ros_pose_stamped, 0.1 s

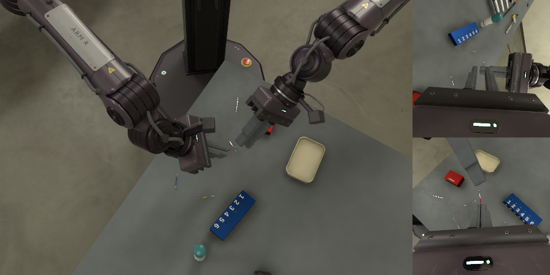R 581 -80 101, 0 66 -75, 100 3 2, 1. L 578 -26 141, 42 -64 -65, 0 -71 70, 16. Camera 884 -172 933, -38 7 -92, 16 99 2
right_pose: {position: {x: 0.5810, y: -0.0797, z: 0.1011}, orientation: {x: -0.649, y: -0.675, z: -0.252, w: 0.245}}
right_gripper: {position: 0.0009}
left_pose: {position: {x: 0.5784, y: -0.0257, z: 0.1410}, orientation: {x: 0.903, y: 0.084, z: 0.200, w: 0.370}}
left_gripper: {position: 0.0159}

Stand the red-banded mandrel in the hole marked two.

right_pose: {position: {x: 0.5795, y: -0.0787, z: 0.1057}, orientation: {x: -0.654, y: -0.653, z: -0.273, w: 0.267}}
right_gripper: {position: 0.0003}
left_pose: {position: {x: 0.5786, y: -0.0316, z: 0.1381}, orientation: {x: 0.903, y: 0.084, z: 0.200, w: 0.370}}
